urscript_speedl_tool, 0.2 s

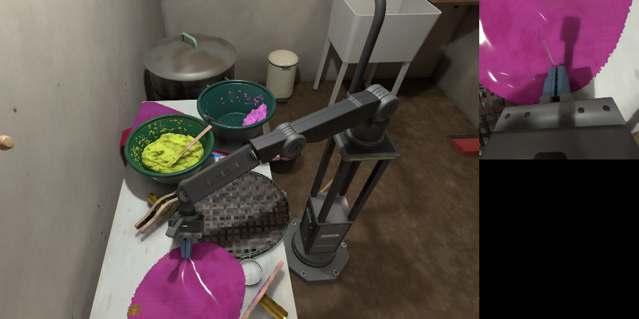R -149 816 363, -2 75 -66, -100 0 3, 2. Camera 1599, 1 75 66, 100 -1 0

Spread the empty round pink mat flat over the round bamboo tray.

speedl(in_tool([0.045, -0.010, -0.074, 0.00, 0.00, 0.00]), a=5)
rq_move(255)
